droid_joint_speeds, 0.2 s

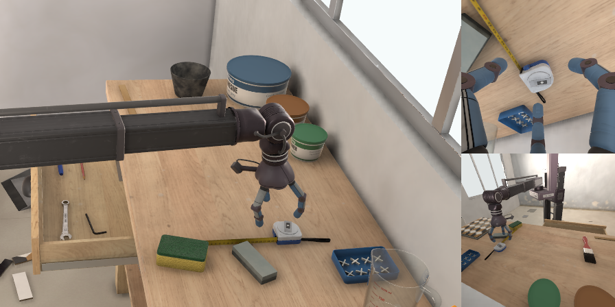R joints -50 221 221 0 -82 -29, 639 704 957, 9 11 -99, 18 98 13, 91, tips 0 -54 147, 46 27 147, -46 27 147. Torso joints 721. Camera 1149 -548 1935, -39 75 -53, 85 52 11

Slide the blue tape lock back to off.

[0.00, 0.079, 0.079, 0.00, -0.34, 0.04, 0.35, 0.000, 0.000, 0.000, 0.000, 0.000, 0.000, 0.000, 0.000, 0.000, 0.000]
